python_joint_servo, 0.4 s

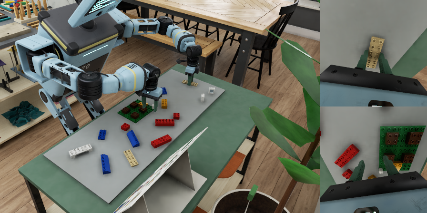R joints 120 6 -97 86 91 -83 -21, 488 39 71, 0 0 -100, -98 -18 0, 54. L joints 102 72 -82 97 83 -82 -142, 484 456 22, -1 0 -100, -22 97 0, 31. Torso joints 365. Base. Camera 1175 -880 938, -45 66 -60, 81 59 4
right.servo_j([2.101, 0.103, -1.689, 1.502, 1.583, -1.454, -0.358])
right.gripper.move(0.054)
left.servo_j([1.785, 1.255, -1.438, 1.697, 1.456, -1.427, -2.473])
left.gripper.move(0.031)
torso.move(0.365)
base.move(0.000, 0.000, 0.000)

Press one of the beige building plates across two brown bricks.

right.servo_j([2.115, 0.334, -1.713, 1.572, 1.589, -1.436, -0.830])
left.servo_j([1.804, 1.260, -1.429, 1.715, 1.464, -1.455, -2.453])
left.gripper.move(0.000)
